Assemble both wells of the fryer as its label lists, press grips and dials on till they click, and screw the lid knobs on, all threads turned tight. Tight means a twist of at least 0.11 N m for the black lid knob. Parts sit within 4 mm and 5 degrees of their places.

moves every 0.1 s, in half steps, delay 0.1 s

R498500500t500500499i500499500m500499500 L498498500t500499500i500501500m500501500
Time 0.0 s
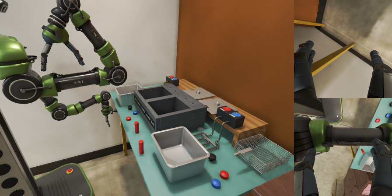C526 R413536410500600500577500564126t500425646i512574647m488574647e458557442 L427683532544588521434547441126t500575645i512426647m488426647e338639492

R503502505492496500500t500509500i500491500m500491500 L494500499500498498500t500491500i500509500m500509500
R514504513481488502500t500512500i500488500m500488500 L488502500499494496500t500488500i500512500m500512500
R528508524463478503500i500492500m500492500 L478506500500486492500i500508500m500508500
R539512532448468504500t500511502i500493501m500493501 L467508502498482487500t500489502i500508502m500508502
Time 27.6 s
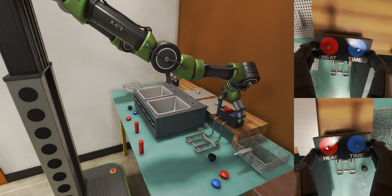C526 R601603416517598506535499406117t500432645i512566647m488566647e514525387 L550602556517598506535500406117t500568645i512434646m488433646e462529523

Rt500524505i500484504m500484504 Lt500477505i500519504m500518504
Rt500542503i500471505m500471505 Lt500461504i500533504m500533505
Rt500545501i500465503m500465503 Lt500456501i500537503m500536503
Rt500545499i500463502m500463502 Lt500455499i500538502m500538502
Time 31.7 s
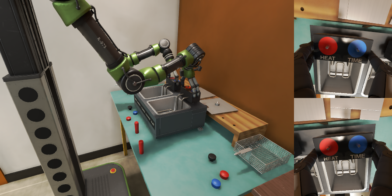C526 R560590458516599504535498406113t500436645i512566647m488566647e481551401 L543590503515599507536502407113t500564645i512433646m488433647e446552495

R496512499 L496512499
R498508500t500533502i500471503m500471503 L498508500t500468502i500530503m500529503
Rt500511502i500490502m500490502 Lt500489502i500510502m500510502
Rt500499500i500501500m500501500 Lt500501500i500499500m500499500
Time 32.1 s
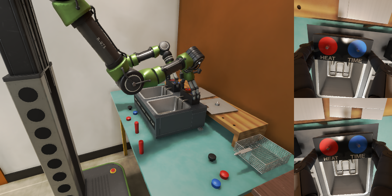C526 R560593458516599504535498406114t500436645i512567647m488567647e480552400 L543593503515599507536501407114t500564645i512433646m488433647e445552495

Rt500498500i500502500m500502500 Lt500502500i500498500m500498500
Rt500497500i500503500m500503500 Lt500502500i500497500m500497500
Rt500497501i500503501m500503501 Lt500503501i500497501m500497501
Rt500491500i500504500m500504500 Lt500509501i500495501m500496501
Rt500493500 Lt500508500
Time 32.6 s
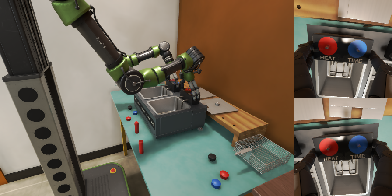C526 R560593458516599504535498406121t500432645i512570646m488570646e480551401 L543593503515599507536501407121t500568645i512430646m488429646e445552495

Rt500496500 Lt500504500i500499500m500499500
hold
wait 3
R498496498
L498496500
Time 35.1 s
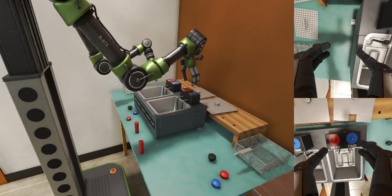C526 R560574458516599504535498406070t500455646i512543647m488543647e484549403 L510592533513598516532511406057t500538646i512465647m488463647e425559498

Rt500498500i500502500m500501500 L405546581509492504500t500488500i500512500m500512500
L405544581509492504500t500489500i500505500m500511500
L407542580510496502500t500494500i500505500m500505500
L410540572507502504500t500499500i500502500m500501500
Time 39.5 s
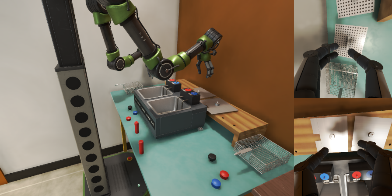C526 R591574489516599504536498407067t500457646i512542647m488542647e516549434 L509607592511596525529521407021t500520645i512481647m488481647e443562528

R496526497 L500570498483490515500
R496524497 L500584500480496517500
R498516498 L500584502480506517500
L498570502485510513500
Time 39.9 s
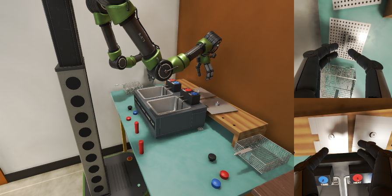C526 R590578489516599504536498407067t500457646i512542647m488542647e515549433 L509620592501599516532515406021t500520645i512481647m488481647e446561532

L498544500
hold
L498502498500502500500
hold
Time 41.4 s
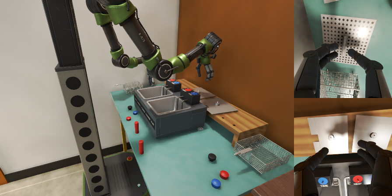C526 R591579489516599504536498407067t500457646i512542647m488542647e515549433 L509629592497599511527511404021t500520645i512481647m488481647e450559537

L498536498t500496500i500506500m500505500
L498522498t500496500i500506500m500505500
Lt500496500i500506500m500505500
Lt500496500i500506500m500505500
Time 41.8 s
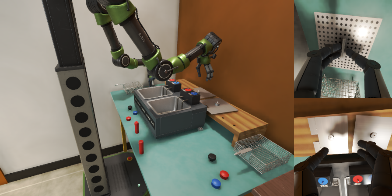C526 R591579489516599504536498407067t500457646i512542647m488542647e515549433 L509634592497599511527511404011t500515645i512487647m488486647e451559537

Lt500496501i500503500m500506500
Lt500496500i500500499m500506499
Lt500499499i500502499m500501499
Lt500492496i500509497m500506497
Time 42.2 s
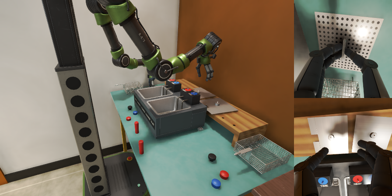C526 R591579489516599504536498407067t500457646i512542647m488542647e515549433 L509635592497599511527511404003t500511646i512490647m488491647e451559537

Lt500485492i500515494m500512494
Lt500480489i500518492m500516492
L498494498
L500478492i500516492
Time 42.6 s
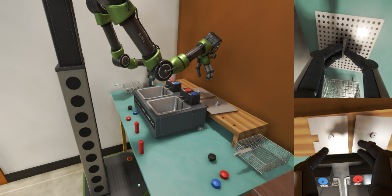C526 R591579489516599504536498407067t500457646i512542647m488542647e515549433 L509635592497599511527511404000t500510645i512493647m488492646e451559537

L501460482
L504440458500496500500
L509424434500490500500
L511412414503486496500
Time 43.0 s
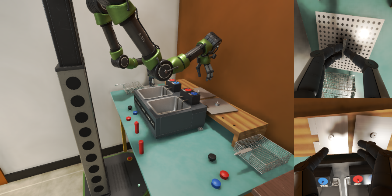C526 R591579489516599504536498407067t500457646i512542647m488542647e515549433 L509628588497599511528512405000t500510644i512493647m488492646e449560535

L511406404505486493500
L512404398504482491500
L512404398502480492500
L511404400502484492500
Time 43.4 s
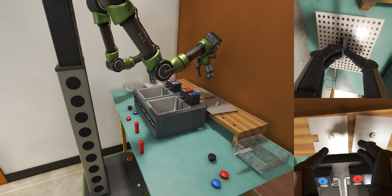C526 R591579489516599504536498407067t500457646i512542647m488542647e515549433 L511612572500599514538513408000t500510644i512493647m488492646e442563524

L511406400502490490500
L506408397500494490500
L501414392
L492422386497498495500
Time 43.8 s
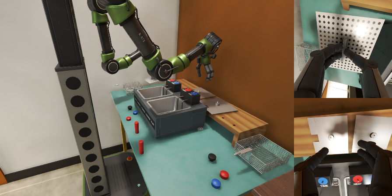C526 R591579489516599504536498407067t500457646i512542647m488542647e515549433 L513596554504599515544512411000t500510644i512493647m488492646e435564516

L482432382
L471442378496504499500
L465452377496510501500
L468470373495516505500
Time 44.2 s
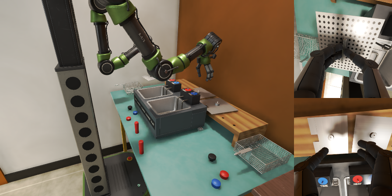C526 R591579489516599504536498407067t500457646i512542647m488542647e515549433 L511586536505599514545510411000t500510644i512493647m488492646e428564512

L472488370494518511500
L487514369495514515500
L500536374497508518500
L511556382
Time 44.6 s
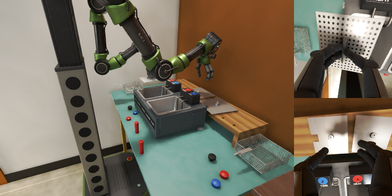C526 R591579489516599504536498407067t500457646i512542647m488542647e515549433 L506583512500599511535510407000t500510644i512493647m488492646e422563513

L517564393
L515562413
L512552437
L507532465
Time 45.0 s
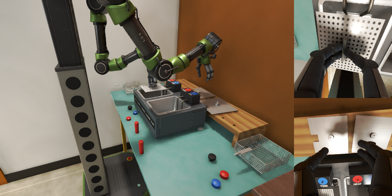C526 R591579489516599504536498407067t500457646i512542647m488542647e515549433 L509593494496599511534512407000t500510644i512493647m488492646e423563515

hold
hold
hold
hold
L498500500
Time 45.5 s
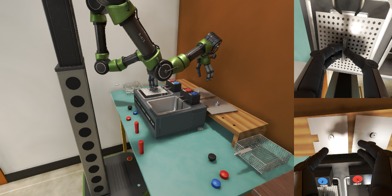C526 R591579489516599504536498407067t500457646i512542647m488542647e515549433 L509596491496599510534511407000t500510644i512493647m488492646e424563515

hold
L498500500
L498500500t500482491i500517492
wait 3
L496514501500496500500
L495532503500494500500
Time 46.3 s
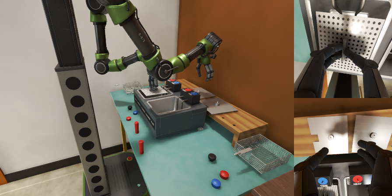C526 R591579489516599504536498407067t500457646i512542647m488542647e515549433 L509597491496599510534511407000t500510644i512493647m488492646e424563515

L495554503500494500500
L498566502
L498574502
L498574500
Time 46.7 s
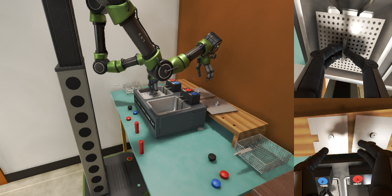C526 R591579489516599504536498407067t500457646i512542647m488542647e515549433 L509606492496599510537511408000t500510644i512493647m488492646e421563516

L498562500
L498548500
L498534500
L498526500
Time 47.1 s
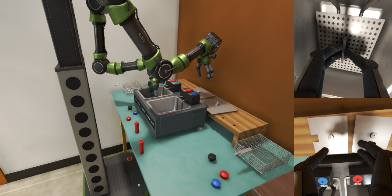C526 R591579489516599504536498407067t500457646i512542647m488542647e515549433 L509617492495599510537511408000t500510644i512493647m488492646e420563516

hold
L498506500t500487494i500513494m500512495
L498498500t500495498i500505498m500504498
Lt500501500i500499500m500499500
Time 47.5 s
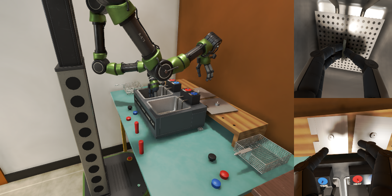C526 R591579489516599504536498407067t500457646i512542647m488542647e515549433 L509620492496599510537511408000t500510644i512493647m488492646e419563516

L498494498t500502500i500498500m500498500
Lt500503500i500497500m500497500
Lt500503500i500497500m500497500
L498496500t500502500i500497500
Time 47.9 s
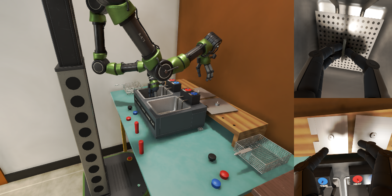C526 R591579489516599504536498407067t500457646i512542647m488542647e515549433 L509619492496599510537511408005t500513645i512490647m488490646e419563516

Li500495500m500497500
hold
Lt500501500m500498500
L498496500i500499500
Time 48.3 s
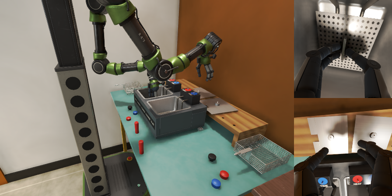C526 R591579489516599504536498407067t500457646i512542647m488542647e515549433 L509619492496599510537511408012t500515645i512486647m488486646e419563516

L498474500t500501501m500499500
L500448500
L501418506
L507402518t500504500i500496500m500496500
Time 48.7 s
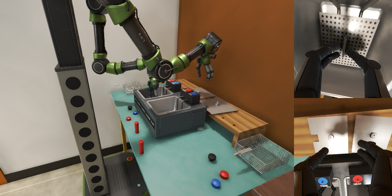C526 R591579489516599504536498407067t500457646i512542647m488542647e515549433 L509616492496599510537511408013t500516646i512485647m488485646e419563516

L514408543502498498500
L525424570503498496500m500496500
L532446596503496494500
L539460614503496494500
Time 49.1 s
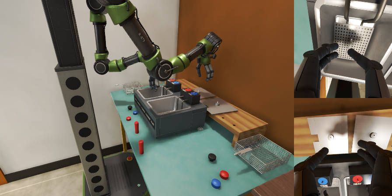C526 R591579489516599504536498407067t500457646i512542647m488542647e515549433 L511600498497599511538511408020t500519646i512482647m488482646e423563515

L541474624503496494500
L542480628503498494500
L540490630504498493500
L538498630504496493500
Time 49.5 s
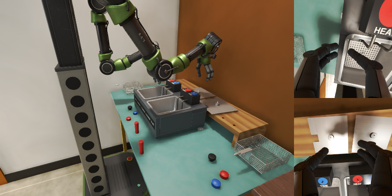C526 R591579489516599504536498407067t500457646i512542647m488542647e515549433 L519595518500599511540510409022t500520646i512481647m488481646e430564514

L538506630504496493500
L538510630504496493500
L538512630505496493500
L536512629505496493500
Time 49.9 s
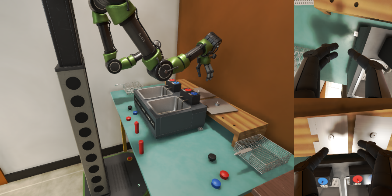C526 R591579489516599504536498407067t500457646i512542647m488542647e515549433 L527595544505599513542509410022t500520646i512481647m488481646e440563518

L536510627504496493500
L536512627504496493500
L538518628504496493500
L539526626504498493500
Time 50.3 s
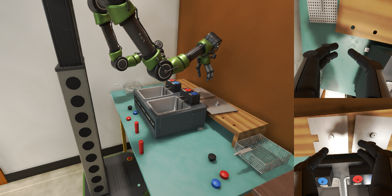C526 R591579489516599504536498407067t500457646i512542647m488542647e515549433 L534598566509599514545509411022t500520646i512481647m488481646e450561526

R498498500 L542540618504498493500
L544554610504496491500
L544572600504496491500
L543582592504496493500
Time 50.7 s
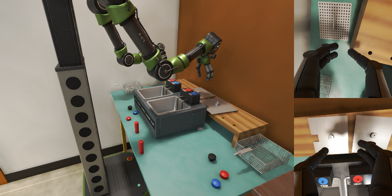C526 R591579489516599504536498407067t500457646i512542647m488542647e515549433 L541604585512598515547508412022t500520646i512481647m488481646e459557537

L543588582504496493500
L543588574504496493500
L534578556
L523560537503498494500
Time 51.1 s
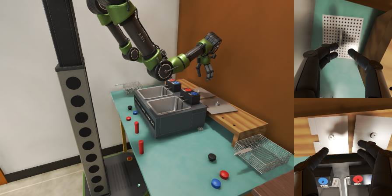C526 R591579489516599504536498407067t500457646i512542647m488542647e515549433 L549619601516597517549507413022t500520646i512481647m488481646e468549548

L511534518
hold
hold
hold
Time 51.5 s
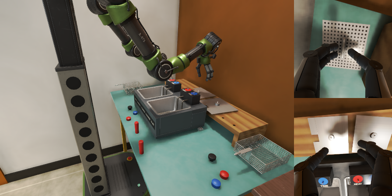C526 R591579489516599504536498407067t500457646i512542647m488542647e514550433 L552627606518597518550507414022t500520646i512481647m488481646e474544554

hold
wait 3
L499496496
hold
hold
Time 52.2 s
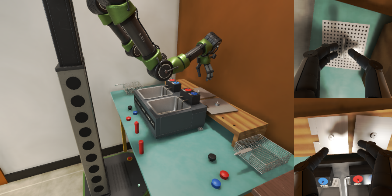C526 R591579489516599504536498407067t500457646i512542647m488542647e515549433 L552627606518597518550507414022t500520646i512481647m488481646e473544554

hold
L498514500
L498532502t500496500i500505500m500504500
L498540502t500495500i500506500m500505500
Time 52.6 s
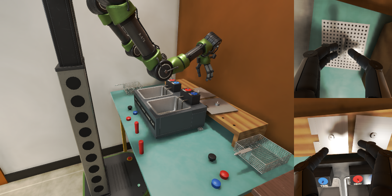C526 R591579489516599504536498407067t500457646i512542647m488542647e515549433 L552628606518597518550507414022t500520646i512481647m488481646e474544554

L498536500t500495500
Lt500495500i500506500m500505500
L496508497t500495500i500506500m500505500
Lt500495500i500506500m500505500
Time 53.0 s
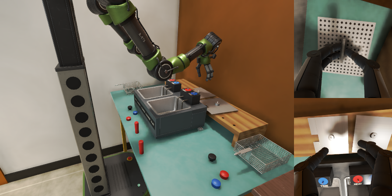C526 R591579489516599504536498407067t500457646i512542647m488542647e515549433 L552634606518597518550507414011t500514646i512487647m488486647e477539558

Lt500495500i500506500m500505500
Lt500499500i500501499m500505500
Lt500498499i500503499m500501500
Lt500491496i500509496m500506497
Lt500483492i500514494m500511495
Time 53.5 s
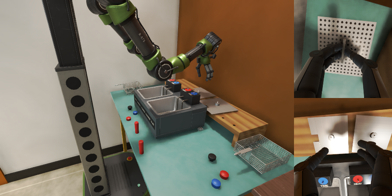C526 R591579489516599504536498407067t500457646i512542647m488542647e514549433 L552635606518597518550507414003t500511646i512491647m488491647e477539558

Lt500478488i500518491m500516492
hold
hold
L498494498
hold
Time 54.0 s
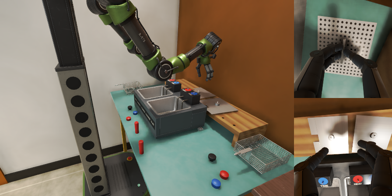C526 R591579489516599504536498407067t500457646i512542647m488542647e515549433 L552635606518597518550507414000t500509645i512492647m488491646e477539558

L496494497
hold
hold
hold
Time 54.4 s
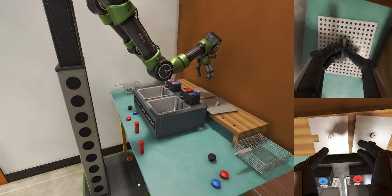C526 R591579489516599504536498407067t500457646i512542647m488542647e514549433 L552635606518597518550507414000t500509645i512492647m488491646e477539558

L498472500500502500500
L498444502
L492410509500506500500
L487386512500508500500
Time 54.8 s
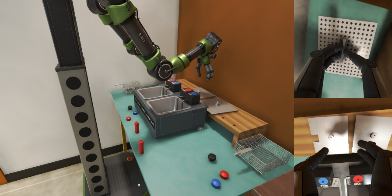C526 R591579489516599504536498407067t500457646i512542647m488542647e514549433 L552631606518597518549507413000t500509645i512492647m488491646e475541556

L481378502500510500500
L474382485500508502500
L467402451500506502500
L460418421500504500500
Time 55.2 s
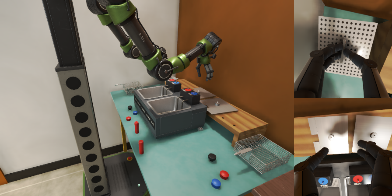C526 R591579489516599504536498407067t500457646i512542647m488542647e514549433 L549612607519597517545507411000t500509645i512492647m488491646e470547552

L455436395500504500500
L453446385
L454452381
L452454379
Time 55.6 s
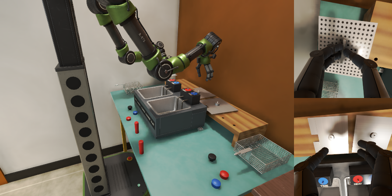C526 R591579489516599504536498407067t500457646i512542647m488542647e515549433 L542600592519597517543507410000t500509645i512492647m488491646e460555540

L452454379t500481490m500516492
L452454379498502500500
L452454381
L454454381
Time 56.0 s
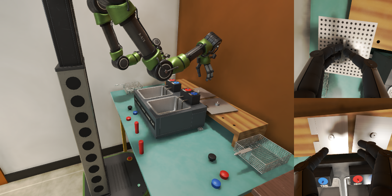C526 R591579489516599504536498407067t500457646i512542647m488542647e515549433 L535593574519597517543507410000t500509645i512492647m488491646e449561528

L454454381500502500500
L452454381
L450458380
L448464380
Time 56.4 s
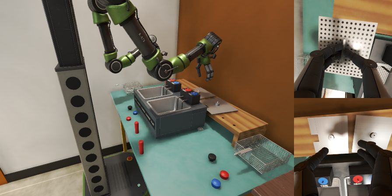C526 R591579489516599504536498407067t500457646i512542647m488542647e515549433 L526584551519597517541507409000t500509645i512492647m488492646e439563518

L444476381498502502500
L440486382
L432502387498504500500
L433514393
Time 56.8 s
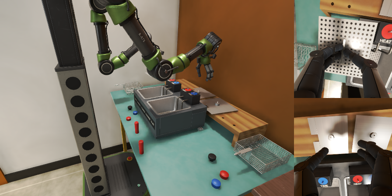C526 R591579489516599504536498407067t500457646i512542647m488542647e515549433 L518579533519597517541508409000t500509645i512492647m488492646e426564512

L440520413
L454520434500502500500
L471514462
hold
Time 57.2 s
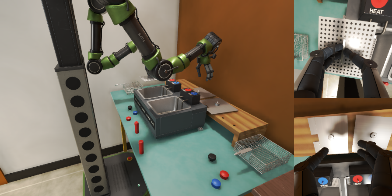C526 R591579489516599504536498407067t500457646i512542647m488542647e515549433 L506582515520597516539507408000t500509645i512492647m488492646e409561511

hold
hold
hold
hold
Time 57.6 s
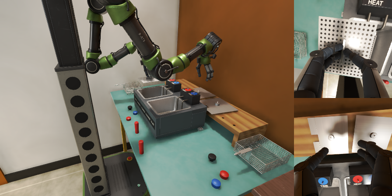C526 R591579489516599504536498407067t500457646i512542647m488542647e515549433 L505583513519597516539507408000t500509645i512492647m488492646e407561511

hold
L498500498
hold
hold
L498500500
